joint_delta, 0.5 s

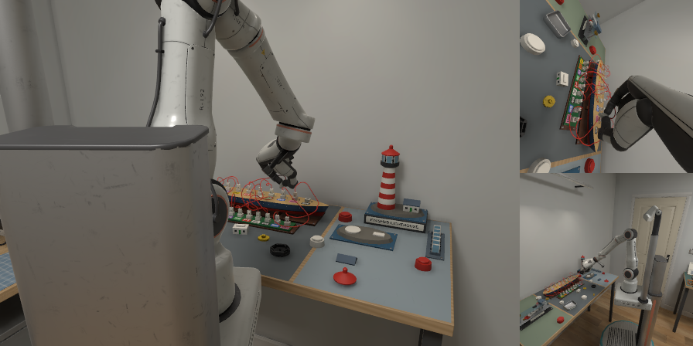R joints 29 2 134 -81 -38 30, 577 -142 175, 45 -30 -84, 68 73 11, 0, tips 24 53 154, 26 78 157, 9 64 90, -14 61 80, -31 59 73. Torso joints 554. Base. Camera -491 -192 534, 95 11 -29, 11 -99 -2

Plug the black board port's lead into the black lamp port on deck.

R490502498520520465500t500502499i500497499m500499501r500500501l501500500 B500500500
